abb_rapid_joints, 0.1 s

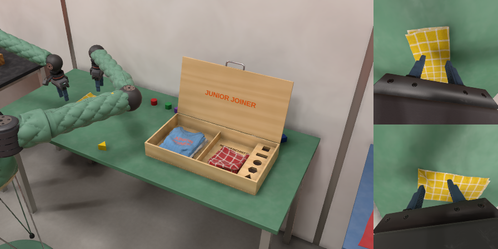R joints 85 22 -84 85 87 -91 -53, 851 27 124, -2 5 -100, -90 -44 0, 56. L joints 110 41 -115 121 93 -70 63, 661 118 123, 6 -2 -100, 24 97 0, 50. Torso joints 601. Base. Camera -533 -1412 1172, 70 43 -56, 52 -85 0
T_ROB_R: MoveAbsJ [85.3,22.1,-84.1,85.4,87.3,-91.3,-53.4], vmax, fine, tool0;
T_ROB_R: g_MoveTo 56.1;
T_ROB_L: MoveAbsJ [110.3,41.1,-115.5,120.9,93.4,-70.3,62.6], vmax, fine, tool0;
T_ROB_L: g_MoveTo 49.9;
Set_torso [601.0];
Set_base [0.0,0.0,0.0];

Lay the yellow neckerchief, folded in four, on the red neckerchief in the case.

T_ROB_R: MoveAbsJ [85.1,22.9,-83.5,86.8,87.9,-91.3,-50.0], vmax, fine, tool0;
T_ROB_L: MoveAbsJ [110.4,42.6,-115.2,120.5,93.7,-70.1,51.8], vmax, fine, tool0;
Set_base [0.0,0.1,0.0];
